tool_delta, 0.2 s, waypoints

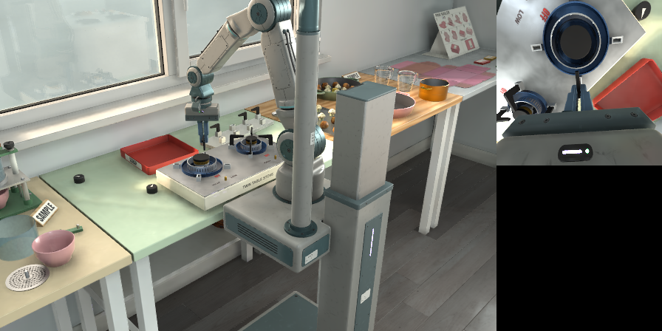R -161 665 1560, 0 100 -1, -100 0 4, 5. Base. Camera 795, -1 44 90, 100 1 0

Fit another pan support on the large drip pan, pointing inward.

R500500512500500500495 B500500500
